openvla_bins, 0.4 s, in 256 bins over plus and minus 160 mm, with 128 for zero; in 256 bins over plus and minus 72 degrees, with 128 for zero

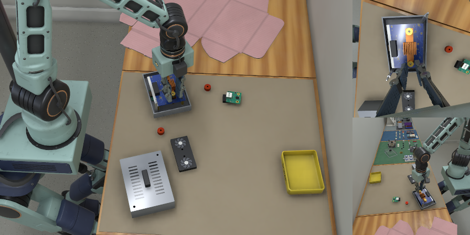R -7 -71 1397, 1 57 82, 88 -39 26, 21. Base. Camera 1176, -1 -57 -82

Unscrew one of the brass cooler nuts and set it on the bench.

123 128 129 129 178 200 40 128 128 128
